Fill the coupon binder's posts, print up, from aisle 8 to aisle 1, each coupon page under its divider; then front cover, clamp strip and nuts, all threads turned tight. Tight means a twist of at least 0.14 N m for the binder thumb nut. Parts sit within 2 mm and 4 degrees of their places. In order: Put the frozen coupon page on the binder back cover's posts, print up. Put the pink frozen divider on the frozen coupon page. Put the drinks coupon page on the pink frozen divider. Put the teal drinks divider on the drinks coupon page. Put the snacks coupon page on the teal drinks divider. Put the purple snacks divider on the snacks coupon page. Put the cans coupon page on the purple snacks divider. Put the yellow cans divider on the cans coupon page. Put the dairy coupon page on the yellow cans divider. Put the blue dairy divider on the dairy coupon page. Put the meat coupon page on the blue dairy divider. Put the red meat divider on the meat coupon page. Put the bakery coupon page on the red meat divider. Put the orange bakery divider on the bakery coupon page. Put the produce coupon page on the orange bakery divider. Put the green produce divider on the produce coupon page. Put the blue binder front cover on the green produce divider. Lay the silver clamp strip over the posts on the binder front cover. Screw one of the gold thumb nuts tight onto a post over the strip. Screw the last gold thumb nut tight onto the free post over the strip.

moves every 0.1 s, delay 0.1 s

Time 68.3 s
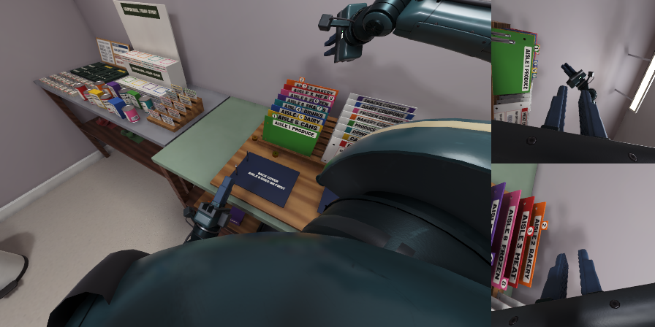C548 R571543403494562578501422563016e613515297 L490592322543450575475413457017e429609216 E465549

R545530476471512518500 L500500500
R543530476471513518500
R543530476471513518500
R543529476471512518500
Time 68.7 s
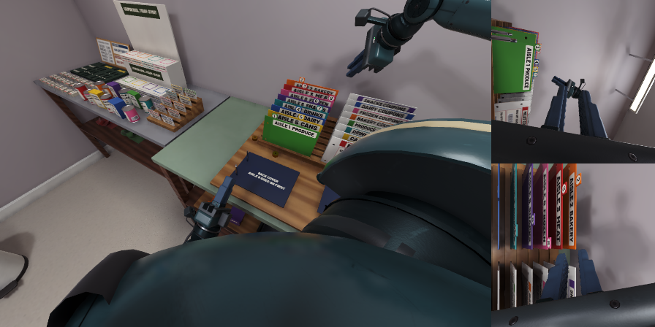C548 R588554395488585552528453584016e614514293 L490592322543450575475413457017e428609216 E465549

R542528475471512518500
R536526478475511516500
R529525483480509512500
R518522490487505508500
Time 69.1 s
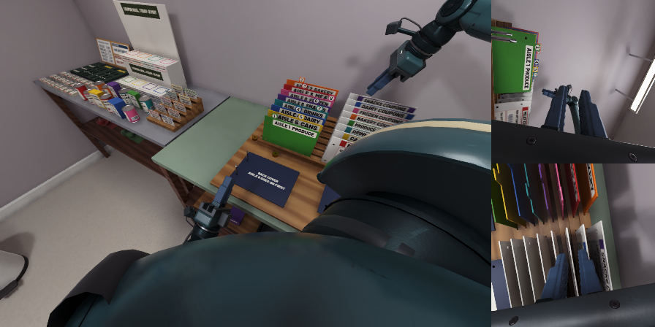C548 R603565385473594522548494587016e613518298 L490592322543450575475413457017e428609216 E465549

R509517496494502503500
R503510499498501500500
hold
hold
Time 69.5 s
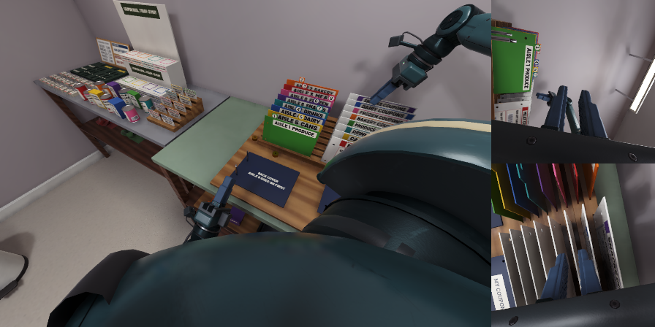C548 R606570384470594517550500587016e613520300 L490592322543450575475413457017e428609216 E465549

hold
Le492496506
Le483492512
Le478489517
L500500500e478487519
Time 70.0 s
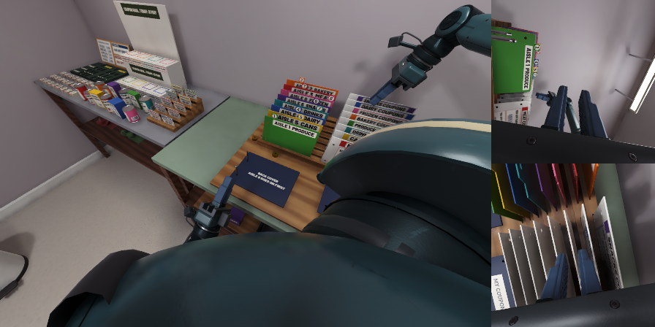C548 R606570384471594517550500587016e613520300 L490592322543450575475413457017e423606221 E465549

L500499500e479485521
Le480483523
Le481481525
Le483480527
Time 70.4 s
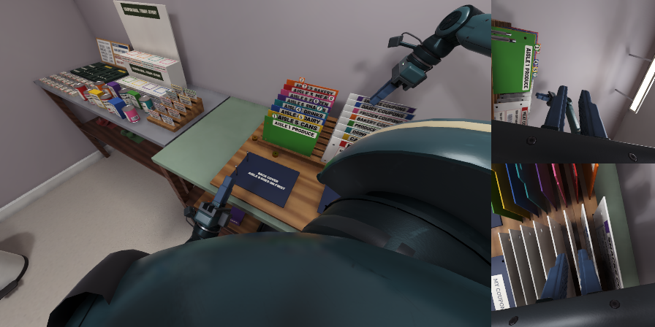C548 R606570384471594517550500587016e613520300 L490592321543450575475413457017e414599230 E465549

L500499501e486478528
L500499501501500500500e489476530
L501499500e491474531
Le494472532
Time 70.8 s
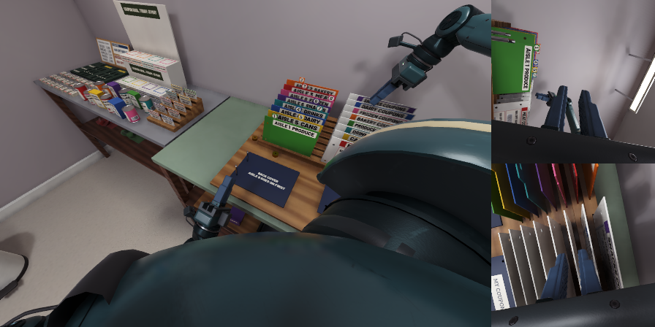C548 R606570384471594517550500587016e613520300 L490592322543450575475414456017e409589243 E465549

Le498471532
Le502470533
Le506470532
L500499501e506478522
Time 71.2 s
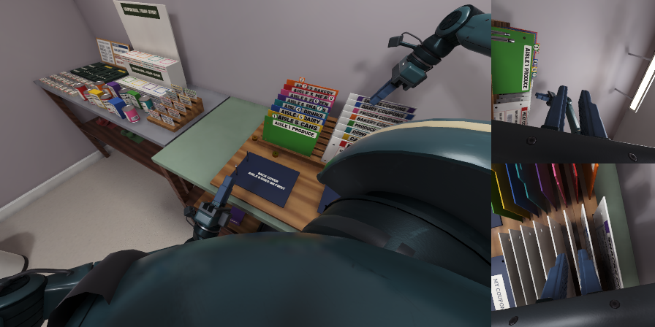C548 R606570384471594517550500587016e613519300 L490592321543450575475414456017e410576256 E465549

Le503490509
hold
hold
R500501500
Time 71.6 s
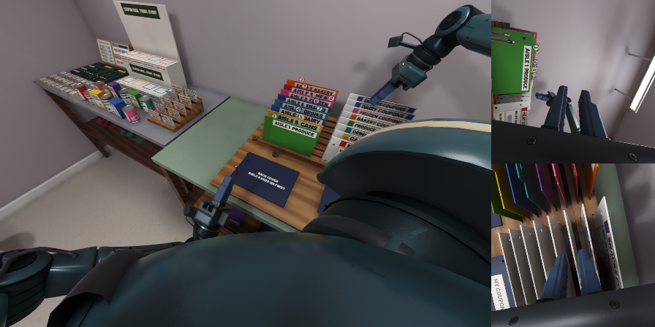C548 R606570384471594517550500587016e613520299 L490592322543450575475413457017e411574258 E465549

R500503499
R499506498
R499511497
R499515497
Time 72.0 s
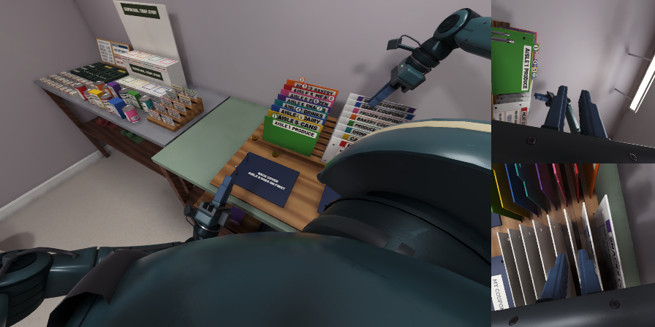C548 R605574383471594517550500587016e613520299 L490592322543450575475414457017e411574258 E465549

R500519498
R500520499
R500516500
R500511500
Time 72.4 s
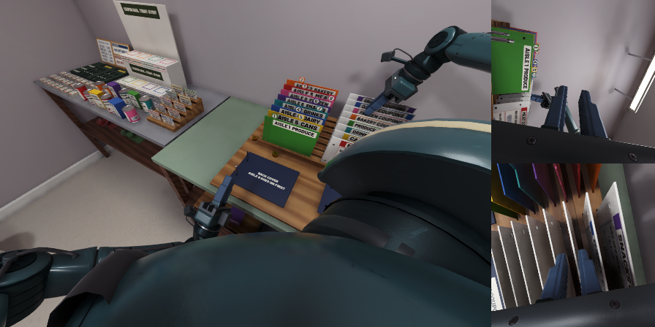C548 R605580383471594517550500587016e614520299 L490592322543450575475413457017e411574258 E465549

R500506500
R500502500
hold
hold
R500500500500500500484
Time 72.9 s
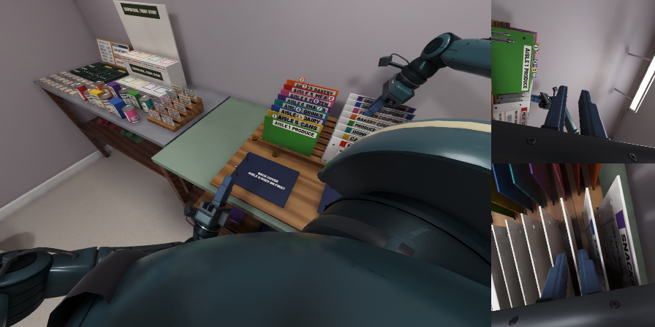C548 R605582383471594517550500587016e614521299 L490592322543450575475413457017e411574258 E465549

L501500499e498504495
Le497507493
R500497500
R500489500
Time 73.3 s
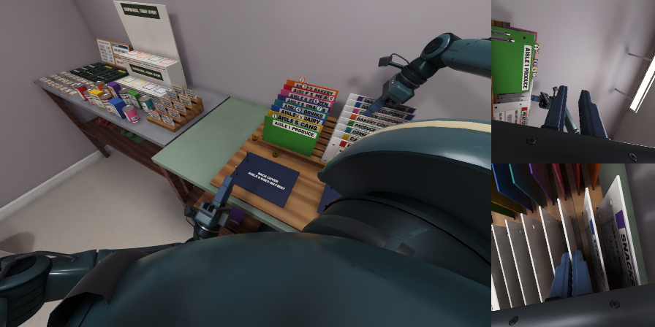C548 R605582383471594517550500587002e614521299 L490592321543450575475414457017e410576257 E465549

R500480500500500499500
R499467499501500499500
R498456498502500499500
R498448497503500498500
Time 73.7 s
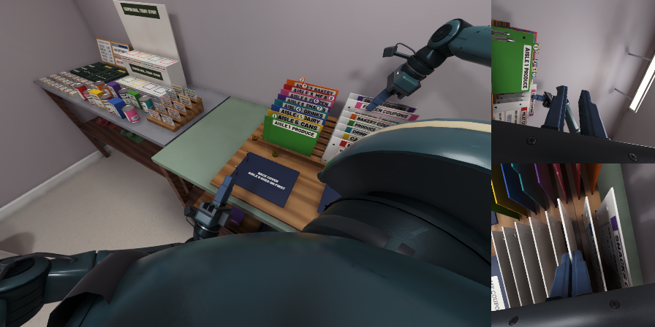C548 R605568383472594518550498587001e614518297 L490592321543450575475414457017e410576257 E465549

R498445496503500498500
R497446496504500498500
R494449496
R484462493499500501500e496488502
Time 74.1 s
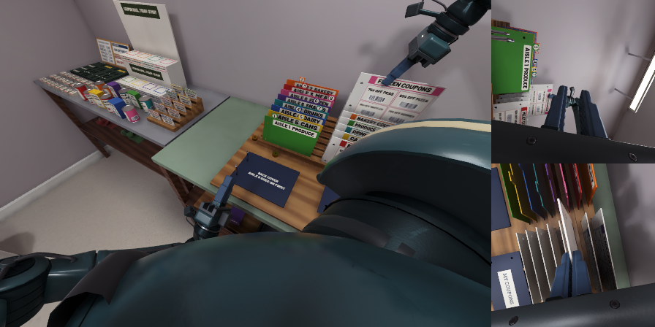C548 R604548381474594523550493586001e613514296 L490592321543450575475414457017e410576257 E465549

R472478490494500503500
R458495486489499506500
R449506484485500509500
R446511483483500511500 L500500500
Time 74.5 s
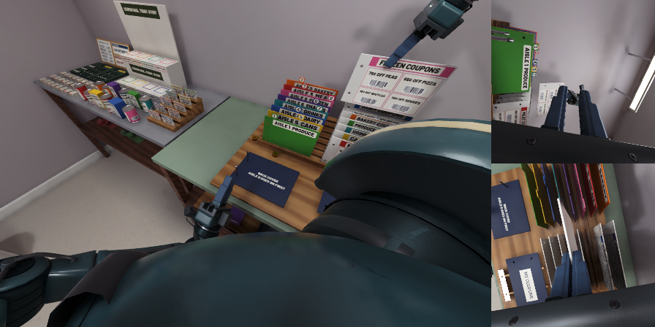C548 R590541376469594512550505586001e612513298 L490592321543450575475414456017e410576257 E465549

R445512483483500511500
R445512483484500510500e496509514
R447513482484500510500e496509514
R448517481484500510500e496511513 Le499502497
